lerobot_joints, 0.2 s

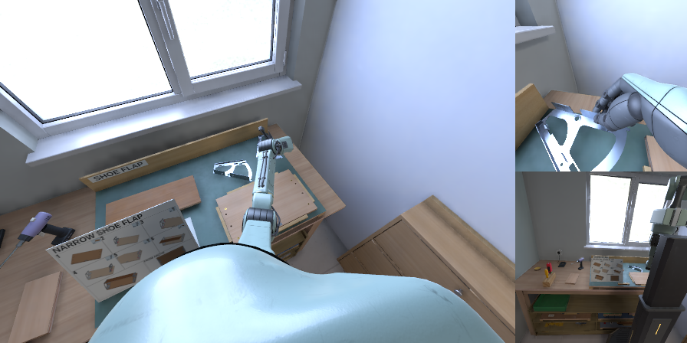R joints 33 32 62 -26 -51 84, 713 -458 132, 57 -6 -82, -10 -99 0, 0, tips 20 50 148, 31 64 150, 8 64 148, -13 52 67. Torso joints 790. Base. Head -26 54. Camera 96 -33 902, 53 -26 -80, -44 -90 0
{"j1.pos": 32.6, "j2.pos": 32.5, "j3.pos": 61.6, "j4.pos": -25.5, "j5.pos": -50.8, "j6.pos": 83.5, "grip.pos": 0, "thumb_x.pos": 19.7, "thumb_y.pos": 49.8, "thumb_z.pos": 148.4, "index_x.pos": 30.6, "index_y.pos": 63.5, "index_z.pos": 149.7, "middle_x.pos": 8.0, "middle_y.pos": 64.4, "middle_z.pos": 148.5, "ring_x.pos": -13.5, "ring_y.pos": 51.8, "ring_z.pos": 67.5, "t1.pos": 790.4, "forward.pos": 0.0, "left.pos": 0.0, "turn_left.pos": 0.0, "pan.pos": -26.1, "tilt.pos": 53.6}

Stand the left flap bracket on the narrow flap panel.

{"j1.pos": 32.7, "j2.pos": 32.4, "j3.pos": 61.8, "j4.pos": -25.3, "j5.pos": -50.8, "j6.pos": 83.5, "grip.pos": 0, "thumb_x.pos": 26.5, "thumb_y.pos": 87.6, "thumb_z.pos": 128.5, "index_x.pos": 26.6, "index_y.pos": 46.1, "index_z.pos": 141.5, "middle_x.pos": 6.7, "middle_y.pos": 48.2, "middle_z.pos": 139.9, "ring_x.pos": -13.4, "ring_y.pos": 51.9, "ring_z.pos": 67.5, "t1.pos": 790.4, "forward.pos": -0.1, "left.pos": 0.0, "turn_left.pos": 0.0, "pan.pos": -26.1, "tilt.pos": 53.6}
